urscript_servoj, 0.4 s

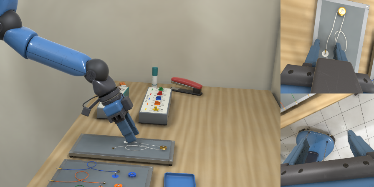R joints -17 -4 115 1 -100 172, 428 -109 210, 18 6 -98, 41 -91 2, 94. L joints 27 -6 82 -6 -46 12, 435 417 41, 41 29 -87, 58 -81 0, 37. Torso joints 830. Base. Camera 1263 -410 561, -66 68 -31, 71 70 3
servoj([-0.2908, -0.0689, 2.0075, 0.0108, -1.7466, 3.0098]) # right
rq_move(0) # right
servoj([0.4753, -0.1048, 1.4228, -0.1047, -0.8013, 0.2011]) # left
rq_move(156) # left
set_torso([0.830])
set_base([0.000, 0.000, 0.0000])

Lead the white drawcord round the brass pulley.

servoj([-0.2905, -0.0698, 2.0086, 0.0109, -1.7466, 3.0096]) # right
servoj([0.4659, -0.1969, 1.6958, -0.0959, -0.9814, 0.1893]) # left
rq_move(0) # left
